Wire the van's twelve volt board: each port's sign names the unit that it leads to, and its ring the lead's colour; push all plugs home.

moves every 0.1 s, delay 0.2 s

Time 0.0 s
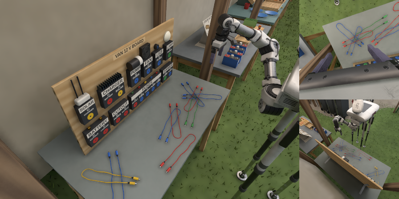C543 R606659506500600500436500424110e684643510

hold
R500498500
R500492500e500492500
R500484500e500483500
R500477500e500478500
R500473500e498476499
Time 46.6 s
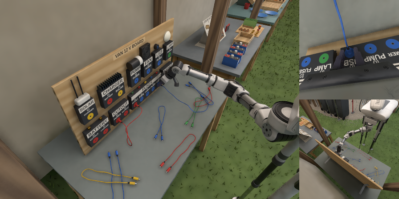C543 R521716516457584532439499421026e627685462

R549491474500515499500e545506502
R557502471499520499500e548513498
R559508470499523499500e545516495
R560511469499524499500e542517492
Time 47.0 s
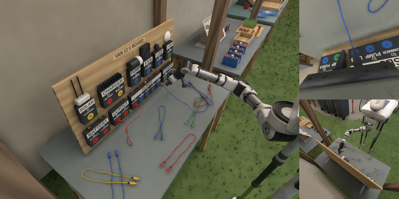C543 R540710505464584540425499434020e645687462

R561511469499524499500e539517490
R562511469498525499500e536517488
R561511469498526499500e535508489
R559510470499528499500e536484494
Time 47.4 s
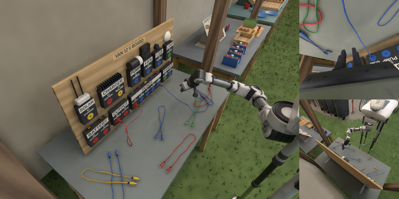C543 R566715492480585549407499464020e662695457

R556509472499530499500e534464499
R548508476498531499500e524457502
R539507480498531499500e512458504
R530508485498531499500e502461505
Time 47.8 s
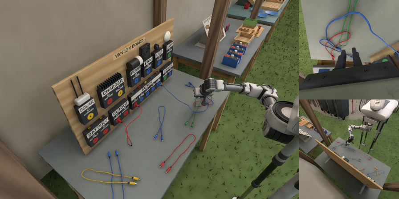C543 R588718479502586552400499506020e676684456

R523509488498529500500e495464505
R515513492499524500500e492473504
R508517495499518500500e491485504
R504513498499510500500e493486502
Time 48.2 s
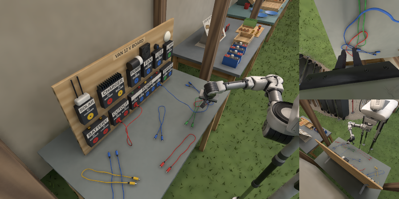C543 R599723474522587545411499546020e675670458

R502508499499504500500e496490501
R500501500500502500500
hold
hold
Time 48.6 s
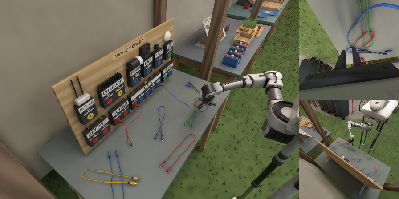C543 R600726473527587542416500555020e673665458

hold
hold
R503510505e502495499
R506521510e503490499
R506524511e503496499
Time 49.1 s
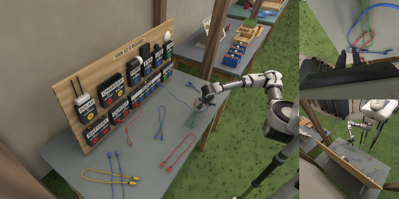C543 R600727473527587542416500555020e673665458

R505522508e503505499
R502521504e501510500
R501515502
R500508500
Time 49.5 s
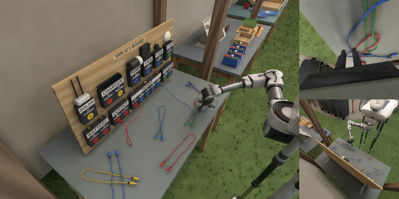C543 R602737477527587542416500555020e674666458

hold
hold
R500500500500500500480
hold
hold
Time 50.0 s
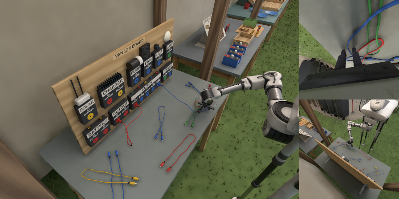C543 R602740478527587542416500555020e674667458

hold
hold
hold
R499495499500499500500
R498484498
